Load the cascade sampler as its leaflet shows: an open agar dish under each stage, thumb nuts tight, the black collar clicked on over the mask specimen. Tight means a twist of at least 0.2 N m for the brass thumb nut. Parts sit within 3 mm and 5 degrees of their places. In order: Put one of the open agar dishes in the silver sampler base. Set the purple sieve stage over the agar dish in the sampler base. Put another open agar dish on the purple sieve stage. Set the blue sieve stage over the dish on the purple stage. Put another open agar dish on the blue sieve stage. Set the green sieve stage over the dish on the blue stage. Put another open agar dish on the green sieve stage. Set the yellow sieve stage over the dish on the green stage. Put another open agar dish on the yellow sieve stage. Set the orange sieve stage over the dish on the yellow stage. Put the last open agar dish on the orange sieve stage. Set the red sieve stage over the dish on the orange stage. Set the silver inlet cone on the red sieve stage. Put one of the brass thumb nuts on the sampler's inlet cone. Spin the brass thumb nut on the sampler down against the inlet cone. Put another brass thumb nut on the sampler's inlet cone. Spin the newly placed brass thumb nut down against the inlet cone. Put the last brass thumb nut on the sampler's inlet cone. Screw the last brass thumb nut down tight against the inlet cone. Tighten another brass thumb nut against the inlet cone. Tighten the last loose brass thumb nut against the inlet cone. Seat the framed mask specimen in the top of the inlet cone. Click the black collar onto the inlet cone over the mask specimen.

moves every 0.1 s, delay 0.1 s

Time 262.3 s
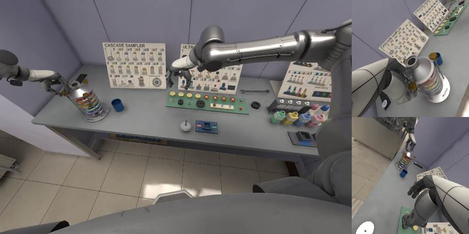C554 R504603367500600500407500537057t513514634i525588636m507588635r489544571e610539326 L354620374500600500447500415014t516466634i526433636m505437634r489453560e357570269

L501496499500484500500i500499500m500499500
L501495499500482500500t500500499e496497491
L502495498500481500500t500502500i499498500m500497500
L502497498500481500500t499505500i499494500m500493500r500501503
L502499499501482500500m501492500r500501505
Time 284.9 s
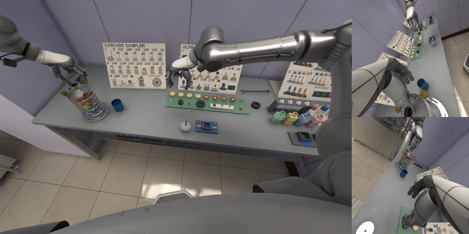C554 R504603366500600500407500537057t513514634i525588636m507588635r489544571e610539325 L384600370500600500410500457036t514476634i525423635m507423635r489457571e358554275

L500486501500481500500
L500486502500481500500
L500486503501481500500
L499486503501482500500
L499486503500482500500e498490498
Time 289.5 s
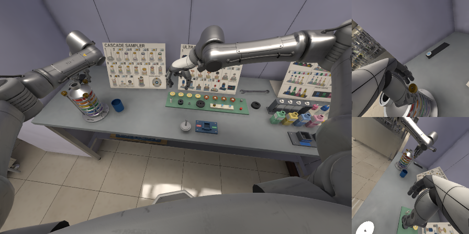C554 R504603366500600500407500537057t513514634i525588636m507588635r489544571e610539325 L373619398500600500600500500036t514475634i525423635m507423635r489457571e390566307

L501498498500481501500
L501499497500488501500
L501498497
hold
hold
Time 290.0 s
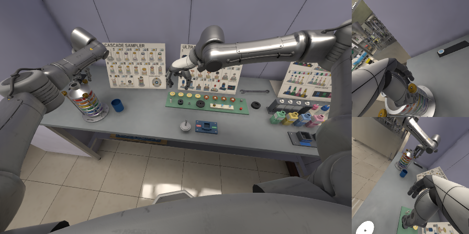C554 R504603366500600500407500537057t513514634i525588636m507588635r489544571e609539325 L373619398500600500597500525036t514475634i525423635m507423635r489457571e401565313

hold
hold
L501499497
L501499496
hold
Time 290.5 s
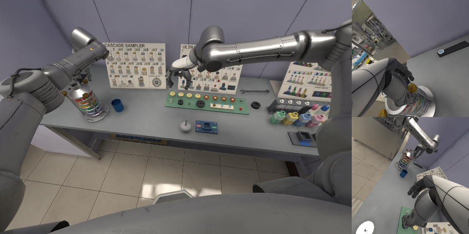C554 R504603366500600500407500537057t513514634i525588636m507588635r489544571e609539325 L373618398500600500597500525036t514475634i525423635m507423635r489457571e401565313

hold
hold
L500500497t500497500i500501500m500501500
L500502496t501494500i500505500m500505500
L500502496500500499500t501491500i500508500m500508500
L500502497t502490500i500510500m500510500
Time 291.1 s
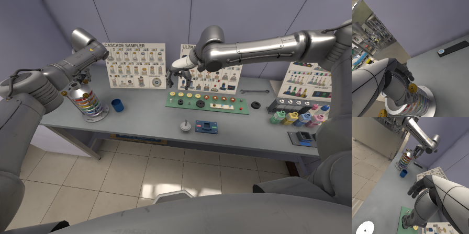C554 R504603366500600500407500537057t513514634i525588636m507588635r489544571e609539325 L373619397500600500597500525032t515473634i525425635m507425635r489457571e401566313

Lt500499500i500510500
L500500497500501500500t501492497i500501499m499501499r500500499
L500500497500502500500t502478492i499505497m499506496r500500497
L501499497500504500500t504468487i498510495m499511494
L499498497500510500500t503467486i498513495m499513494r500500497
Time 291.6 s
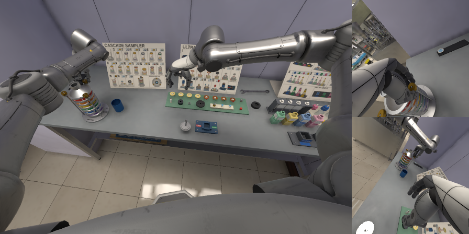C554 R504603366500600500407500537057t513514634i525588636m507588635r489544571e609539325 L373620397501600500597499523018t516467634i525433635m506433634r489457570e400566312

L499498497500517500500t503468485i498514494m500513493r500500497
L498498497500526500500t503466485i497517494m500516493r500500497e468498480
L498498497500534500500t503467486r500500497
L498498497500537500500t503467485m499515494r500499497
L499498498500538499500t503466485r500499497
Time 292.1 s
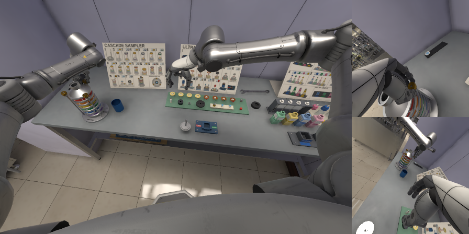C554 R504603366500600500407500537057t513514634i525588636m507588635r489544571e609539325 L373620397500600499599500486015t516465633i525433635m507434634r489457565e385566304

L499498498500538499500t503466485r500499497
L499498498501539499500t503466485r500499498
L499498498501539499500t503467485r500499498e477493478
L499498498501537500500t503467485r500498499
L499498498501530500500t502467485i498518493
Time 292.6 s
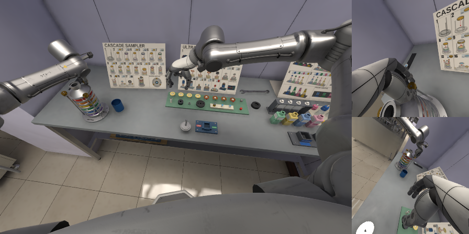C554 R504603366500600500407500537057t513514634i525588636m507588635r489544571e610539325 L373620397500600499567500425015t516464633i525433635m505434634r489455561e370564290

L499498498500522499500t502467485
L499498499500513499500t502467485
Lt502467485
Lt502467485
Lt502467485
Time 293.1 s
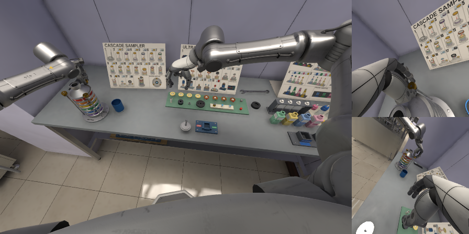C554 R504603366500600500407500537057t513514634i525588636m507588635r489544571e610539325 L373620397500600499538499407014t516464633i526433635m505434634r489453561e365562285

Lt501475490i497513495m501511495
L500498499500496500500t500491498i499505499m500504499
L500498499500492500500t500501500i501500500m499500500
L500497498500487500500i500499500m499500500
L500496498500483500500i500499500m500499500
L501495499500482501500t500500499i499499500
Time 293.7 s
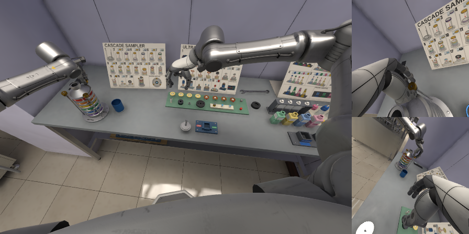C554 R504603366500600500407500537057t513514634i525588636m507588635r489544571e609539325 L373620397500600500548499412018t516467634i527431635m505434635r489453561e366563286

L501495499500482501500t500502500i500498500m500497500e512500515
L501496499500481500500t499505500i500496500m501495500r500501503
L501498499500481500500t499506500i500495499m501495500r500502506
L501500499500481501500t499504501i499498500r500503507
L501499499499478501500m501498500r500502506
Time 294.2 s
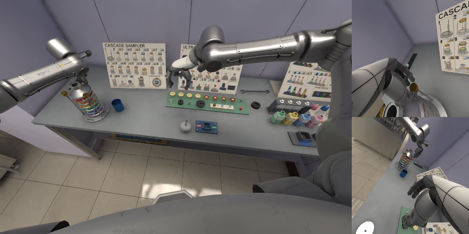C554 R504603366500600500407500537057t513514634i525588636m507588635r489544571e609539325 L373618397501600500575500434027t515471634i526426635m506429635r489455564e371564291

L502499499499470500500m501499501r500501504
L502499499500462500500t500499500r500500503e537503533
L502499499500459501500
L502498499499459501500
L502499498499466501500
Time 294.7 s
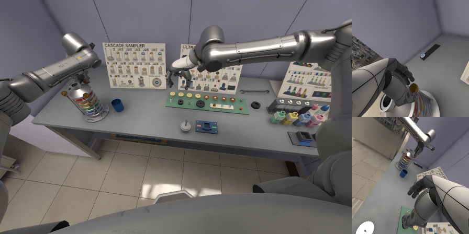C554 R504603366500600500407500537057t513514634i525588636m507588635r489544571e609539325 L372618397501600501599499487030t515473634i525426635m507427636r489457571e385566303

L502499498499475501500
L501499498499487501500
L501499497500496501500
hold
L499499497
